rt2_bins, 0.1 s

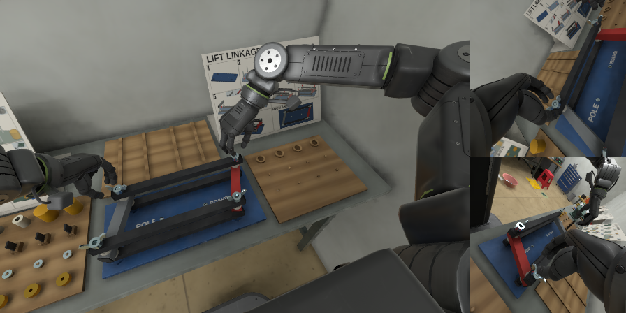R 445 -152 167, 0 0 -100, -28 96 0, 22, tips 13 22 105, 20 57 105, 5 57 105, -8 34 55, -18 33 50. L 435 152 167, 0 -1 -100, -86 51 -1, 21, tips 12 -23 104, 20 -56 105, 5 -57 105, -8 -34 55, -18 -33 50. Base. Head -20 50. Camera 126 -27 540, 60 -22 -77, -34 -94 0

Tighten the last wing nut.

0 125 128 128 128 128 152 187 128 128 128 128 128 128 128 128 128 128 128 128 128 128 128 128 128 128 128 128 128 187 128 128 128 128 128 128 128 128 128 128 128 128 128 128 128 128 128 128 128 128
